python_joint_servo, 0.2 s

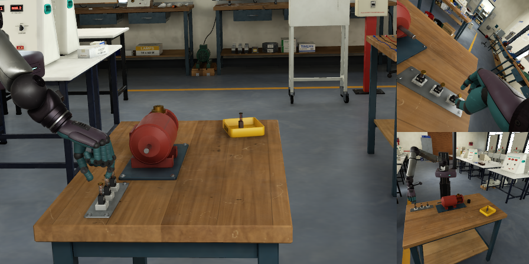R joints 62 68 35 85 29 18 -98, 573 -250 81, 10 5 -99, 94 34 11, 15, tips 15 26 124, 15 68 125, 7 44 74, -10 40 66, -22 39 59. Torso joints 833. Base. Camera 1357 -1442 531, -40 88 -25, 91 40 -3
arm.servo_j([1.085, 1.184, 0.611, 1.491, 0.507, 0.314, -1.711])
arm.gripper.move(0.015)
arm.move_thumb(0.015, 0.026, 0.124)
arm.move_index(0.015, 0.068, 0.125)
arm.move_middle(0.007, 0.044, 0.074)
arm.move_ring(-0.010, 0.040, 0.066)
arm.move_little(-0.022, 0.039, 0.059)
torso.move(0.833)
base.move(0.000, 0.000, 0.000)

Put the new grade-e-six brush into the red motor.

arm.servo_j([0.943, 1.146, 0.464, 1.436, 0.493, 0.339, -1.579])
arm.move_ring(-0.010, 0.041, 0.066)
